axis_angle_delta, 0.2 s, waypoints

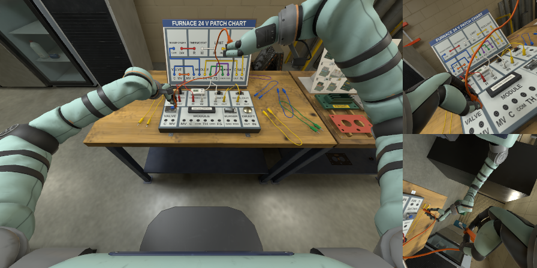R 503 -72 412, 73 50 -47, -57 82 0, 3, tips 15 27 91, 15 47 91, 5 38 52. L 571 118 183, 7 -30 -95, -100 -1 -7, 1, tips 13 -29 105, 19 -47 107, 4 -39 101. Base. Head 0 49. Camera 120 0 571, 58 0 -81, 0 -100 0

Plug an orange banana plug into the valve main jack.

right position: -0.3 -0.5 -9.3; rotation: -0.60 0.64 0.48 0.3; gripper: 0.0; thumb: 0.0 0.7 -0.3; index: 0.0 -0.6 -0.3; middle: 0.0 0.0 0.0
left position: 0.9 4.7 -3.2; rotation: -0.38 -0.83 0.41 1.3; gripper: 0.0; thumb: 0.4 -1.3 -0.5; index: -0.3 1.5 -0.6; middle: 0.0 -0.3 0.3
base: 0.0 0.1 0.0
head: 0.1 -0.1
